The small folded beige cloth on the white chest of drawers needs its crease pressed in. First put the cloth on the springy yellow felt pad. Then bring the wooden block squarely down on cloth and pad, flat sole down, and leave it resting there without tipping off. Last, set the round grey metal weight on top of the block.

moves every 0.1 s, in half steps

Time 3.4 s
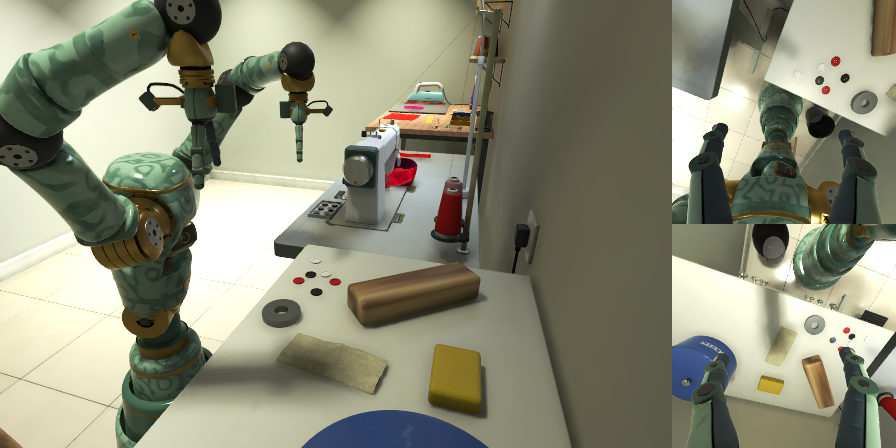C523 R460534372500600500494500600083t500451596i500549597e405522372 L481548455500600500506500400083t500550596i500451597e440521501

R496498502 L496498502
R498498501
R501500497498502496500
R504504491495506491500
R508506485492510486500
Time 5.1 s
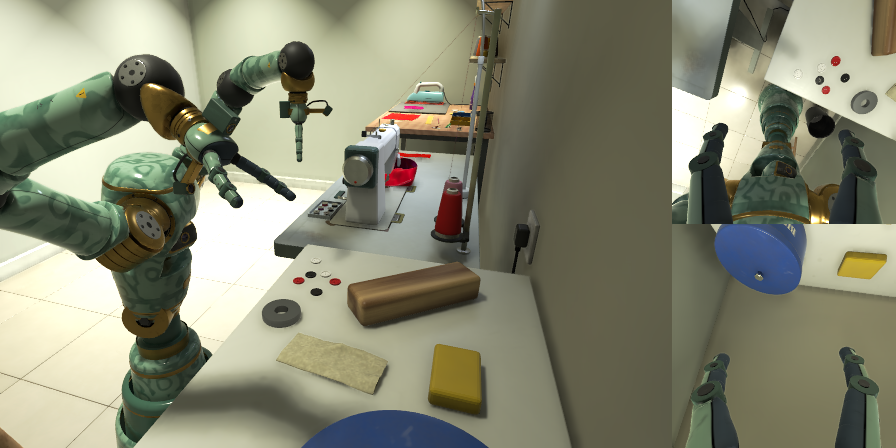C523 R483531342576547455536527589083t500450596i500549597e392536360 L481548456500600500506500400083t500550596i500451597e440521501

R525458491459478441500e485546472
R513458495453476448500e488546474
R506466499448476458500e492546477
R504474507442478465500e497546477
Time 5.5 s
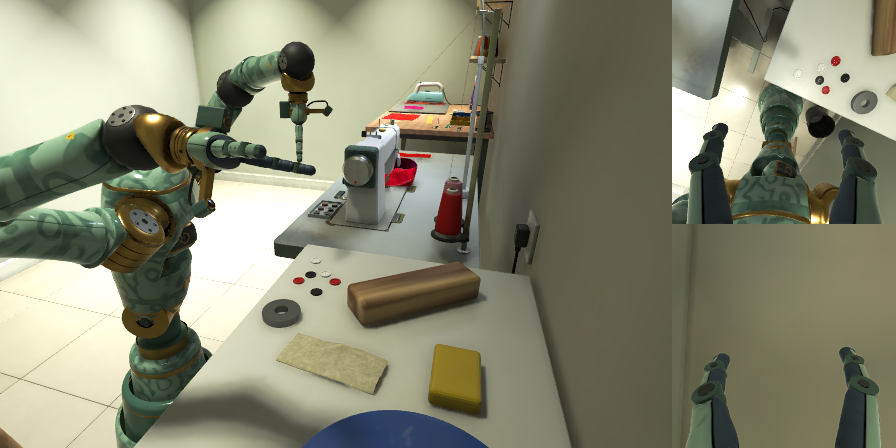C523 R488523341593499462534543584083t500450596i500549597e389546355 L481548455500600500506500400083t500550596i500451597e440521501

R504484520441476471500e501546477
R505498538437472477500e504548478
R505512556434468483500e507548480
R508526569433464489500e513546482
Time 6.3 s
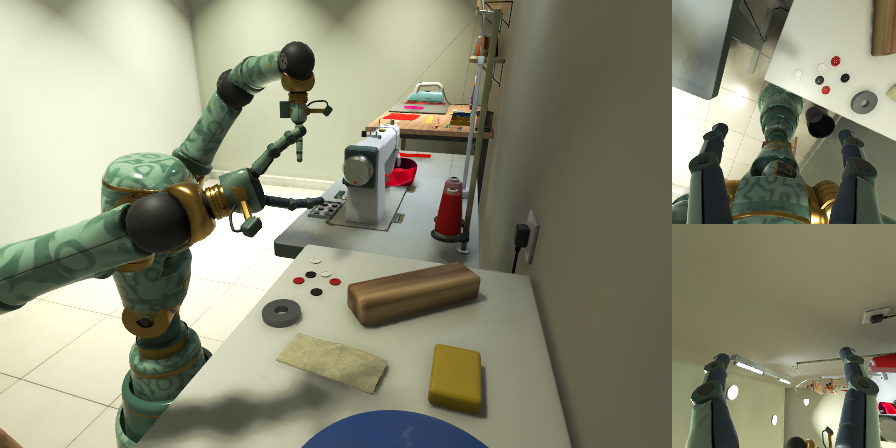C523 R491534367592476532516595527083t500450596i500549597e392565348 L481548455500600500506500400083t500550596i500451597e440521501

R504596578425468513500e528536489
R502600567426472515500e529532491
R502602554427476517500e530526493
R501602540427480517500e531520494
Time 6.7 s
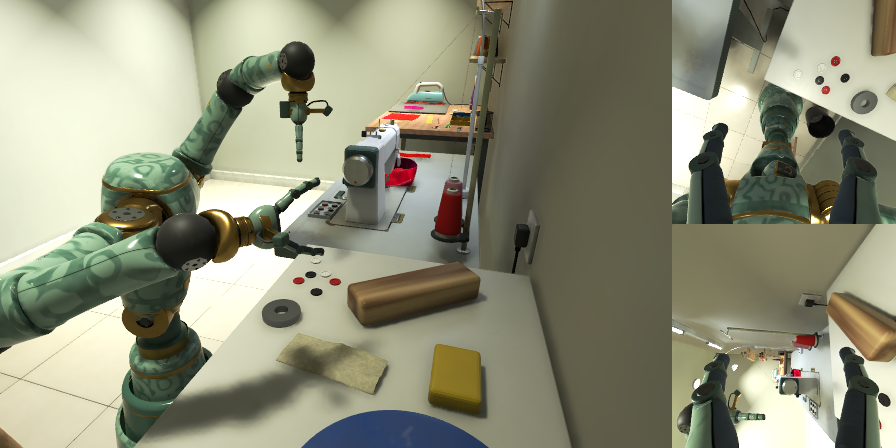C523 R493557381583510555504597476083t500450596i500549597e398572346 L481548455500600500506500400083t500550596i500451597e440521501

R501596527427486517500e531520494
R503588510429492516500e532516496
R505576497432496514500e529514495
R505564488436500512500e530510497
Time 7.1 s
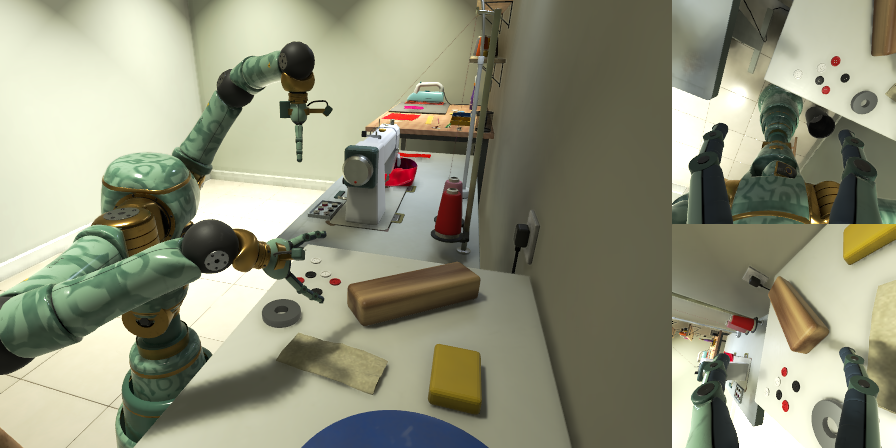C523 R494577384575547546497572431083t500450596i500549597e404575345 L481548455500600500506500400083t500550596i500451597e440521501

R506552481439504508500e527506499
R507538476442508506500e526502497
R508526473448510505500e524500498
R508516473454510502500e522500499
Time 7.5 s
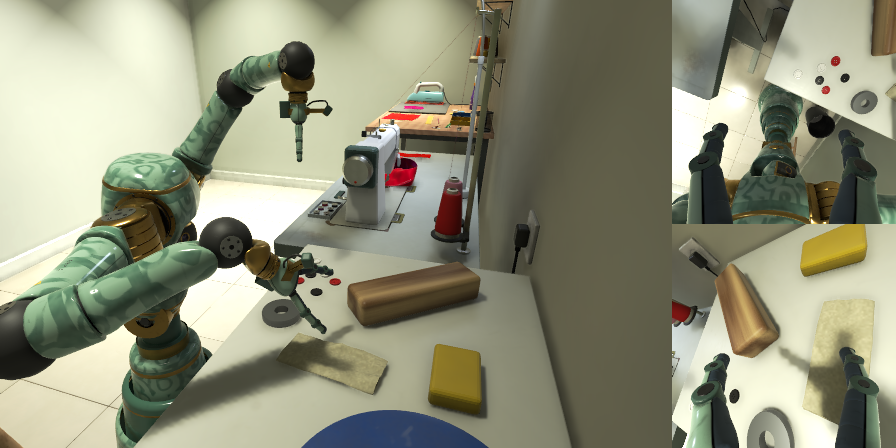C523 R496586378573566518489537408083t500450596i500549597e409576345 L481548455500600500506500400083t500550596i500451597e440521501

R506510474459510500500e520502498
R505502477465512498500e518500499
R505496479470512498500e516498500
R503496485474508498500e513498500
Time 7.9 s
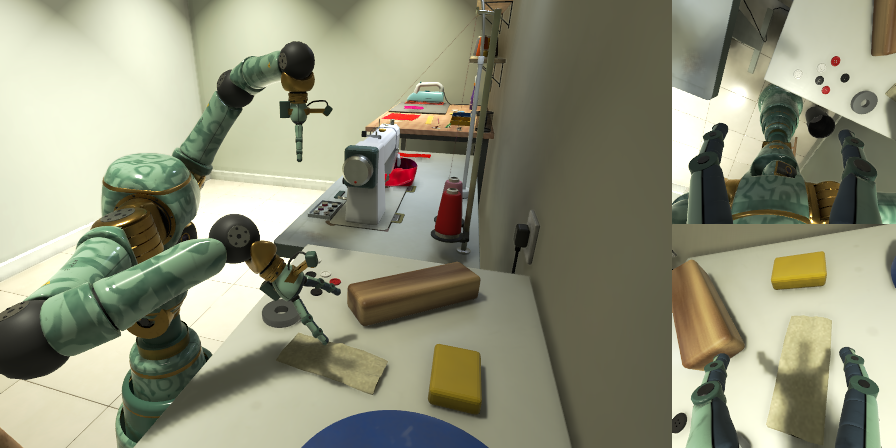C523 R497588372574567494481511402083t500450596i500549597e412576345 L481548455500600500506500400083t500550596i500451597e440521501

R502496487480506497500e511500499
R501494490485506497500e508500498
R500494496492504498500e506498499
R497496499497502499500
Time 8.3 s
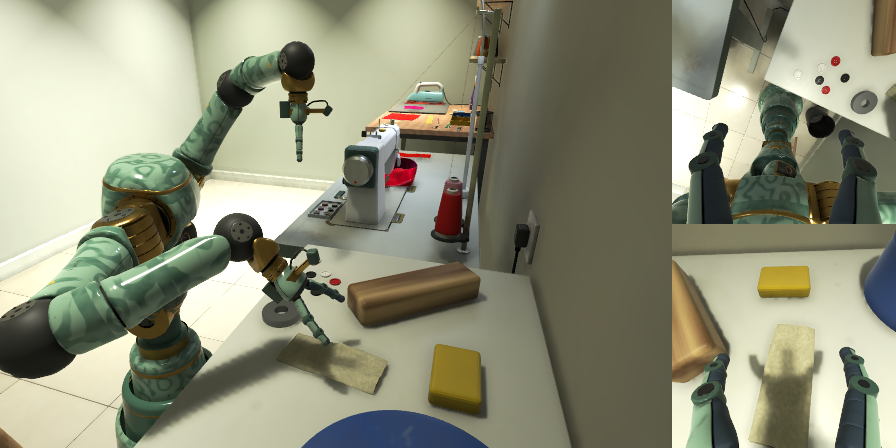C523 R498587369575564483478501403083t500450596i500549597e414576345 L481548455500600500506500400083t500550596i500451597e440521501

hold
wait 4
R496496505
hold
hold
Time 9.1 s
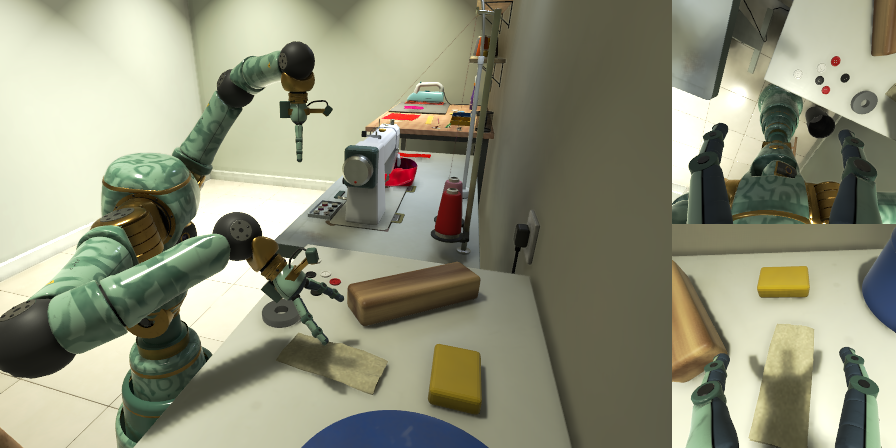C523 R498587370574564483477500403083t500450596i500549597e414576345 L481548455500600500506500400083t500550596i500451597e440521501

Rt500501500i500499500
R498504501t500510500i500488500
R498514501t500512500
R496522502t500511500i500489500
R496526502t500508499i500490499
